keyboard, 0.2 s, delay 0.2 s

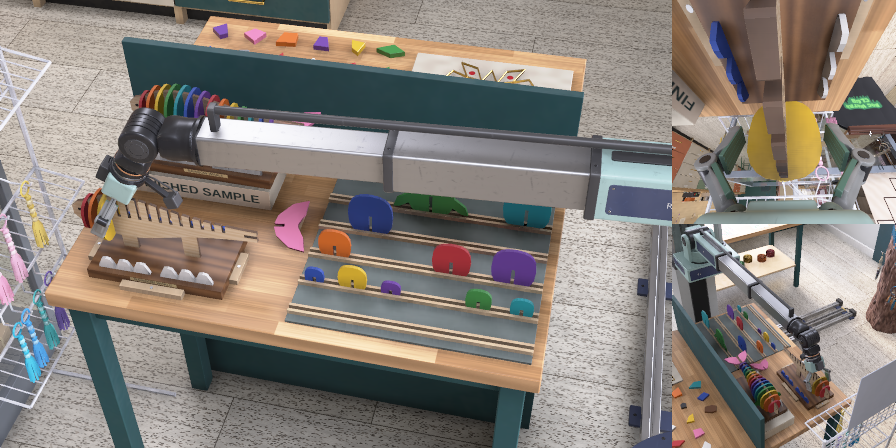R -461 1293 1348, -44 89 11, -26 -1 -97, 95. Base. Camera 1384, -3 70 71, 100 4 0

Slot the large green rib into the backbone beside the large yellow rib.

> d30 r22 w4 e4
